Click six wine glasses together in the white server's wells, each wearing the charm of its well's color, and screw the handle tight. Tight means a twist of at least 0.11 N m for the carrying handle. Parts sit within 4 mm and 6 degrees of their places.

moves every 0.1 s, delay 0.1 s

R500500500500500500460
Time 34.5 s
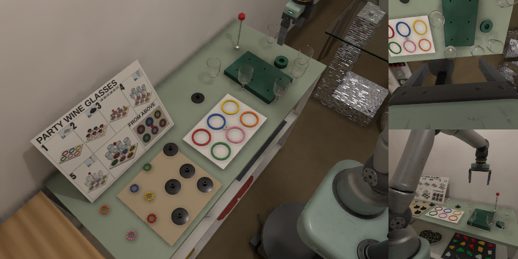C558 R574669445500600500564500576110e612597364

R493501499500500500460
R482503499500500500460
R470512498500500500464
R462522498
R459529497
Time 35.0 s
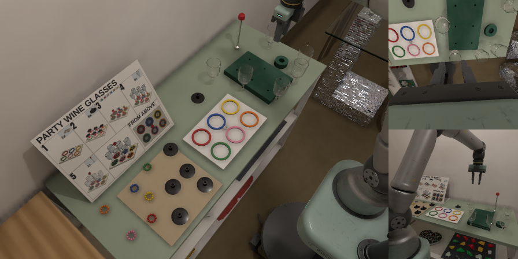C558 R565673444500600500565500576034e610598366

R460532497500499500500
R461532497
R461533498
R462533498
R462534497
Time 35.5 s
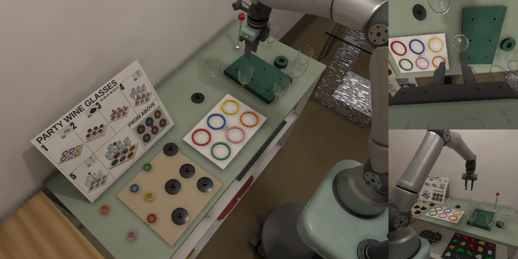C558 R542691443500600500564500577034e598606375

R462534497
R463535498500499500500
R464535498
R464535497
R463536497
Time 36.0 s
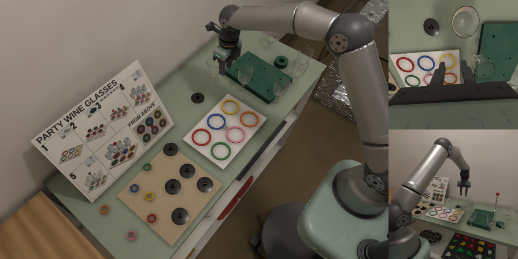C558 R522711441501600499563500577034e584618383

R464537498501499501500
R465537498
R466537498
R471535498
R479530499
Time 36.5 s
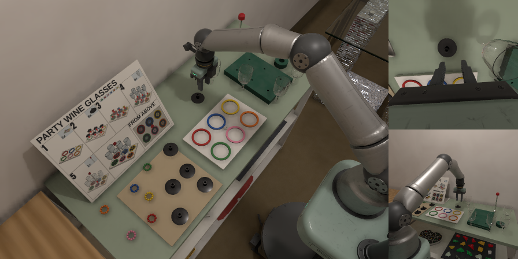C558 R502732440500600500563500578034e568636387

R488519500
hold
R500500500
hold
hold
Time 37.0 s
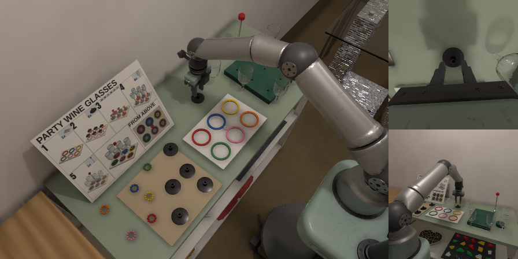C558 R497738439500600500563500578034e563644388

R500505500
R500513500
R500517500
R500515500
R500511500
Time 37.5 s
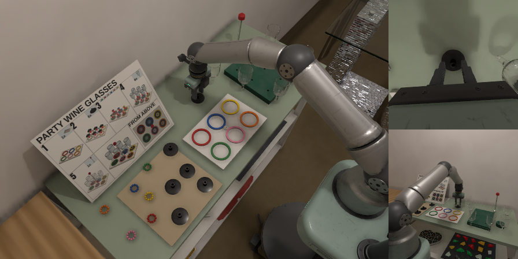C558 R498744439500600500563500578034e563646389

R500508500
hold
R500501499
R500500500500500500473
hold
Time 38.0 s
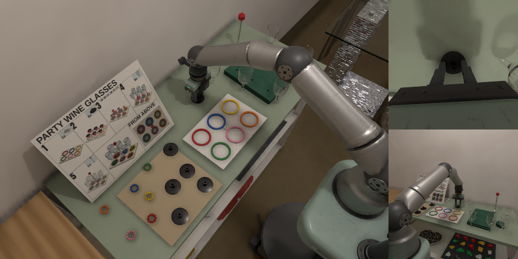C558 R498747439500600500563500578029e562648389

R500500500
hold
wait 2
R500491500
R503480499500501500500
R514472494500502500500
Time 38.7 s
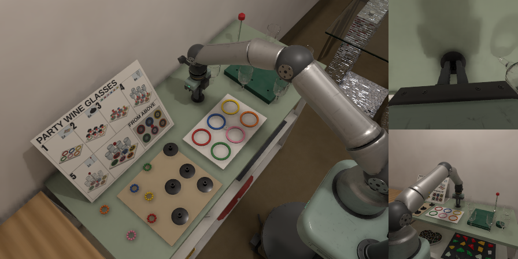C558 R498744439500600500563500578012e562647389

R526471489499504500500
R536478485499505500500
R543489481500505499500
R546498480500505499500
R544503481499505500500e525473492
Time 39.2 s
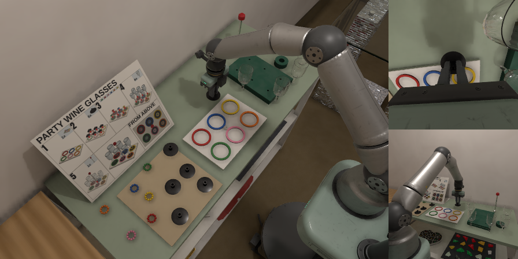C558 R516733432500600501569500573012e573627384

R537506485499504500500e521481495
R528506488500503500500e514487496
R515504493
hold
hold
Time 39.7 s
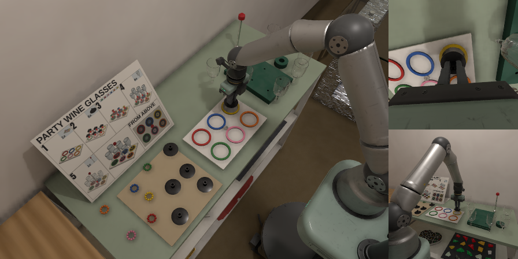C558 R531736425499600500573500569012e583617381

hold
R500508500
R500516500
R500517500
R500513500
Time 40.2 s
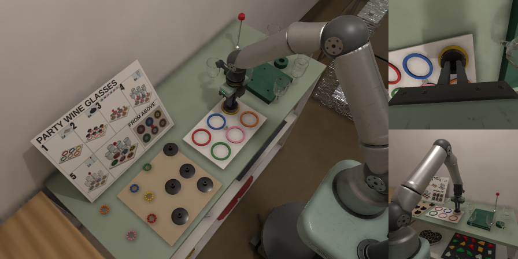C558 R531740425500600500573500569012e581619382

R500509500
R500505500500500500516
hold
hold
hold
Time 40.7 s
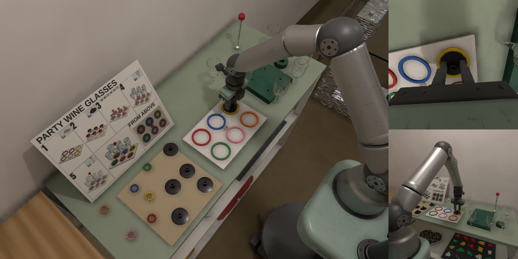C558 R531744425500600500573500569028e580621383

R500500500
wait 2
R499486499
R495474496500499500506
R482475485500497500500
R467483474500495500500
R461490469500494499500
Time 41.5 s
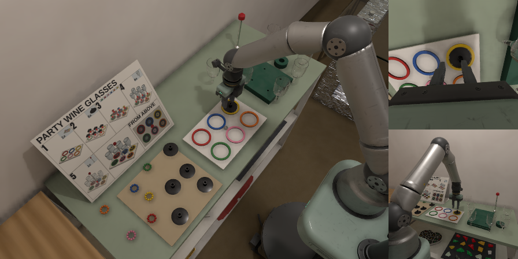C558 R525734421499600500571500571034e581617379

R460495468500493500500
R460500468500493500500
R460501468500493500500
R460502467500493500500
R460503467500493500500
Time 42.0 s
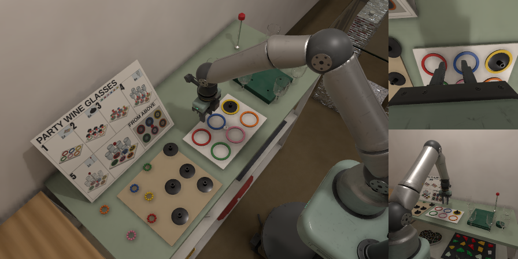C558 R503733402500600500561500580034e570619371

R459504467500493500500
R460505468500493500500
R460505468500493500500
R461506469500494501500
R467506474500496501500
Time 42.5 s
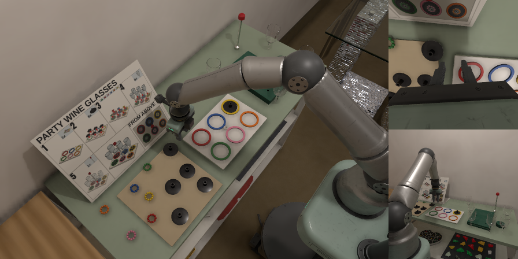C558 R480735384500600500549500587034e556628364

R475505480500497500500
R486503489500498500500
hold
hold
hold
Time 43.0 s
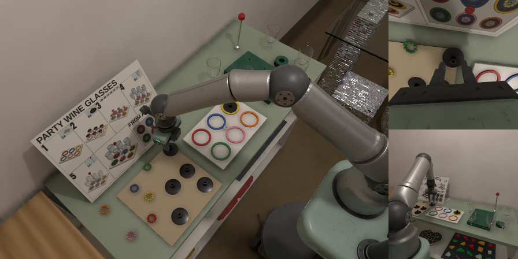C558 R472737377500600500546500589034e549635360

hold
R500508500
R499516500
R499518500
R500515500
R500510500
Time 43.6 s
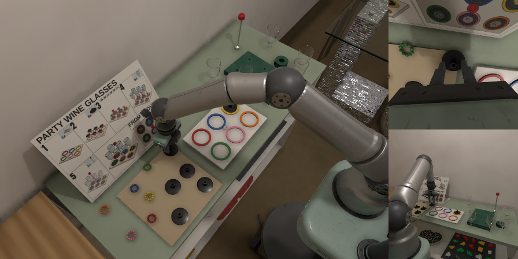C558 R471742377500600500546500589034e548638360

R500506500
hold
hold
R500500500500500500473
hold
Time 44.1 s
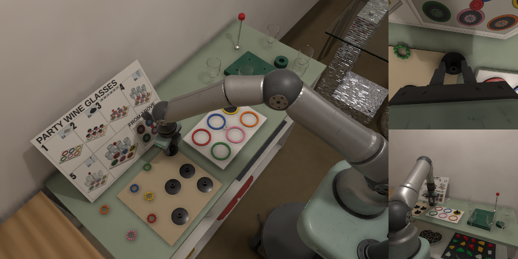C558 R471746377500600500546500589034e547639361

hold
hold
hold
hold
R502490502
R507479505500501500500
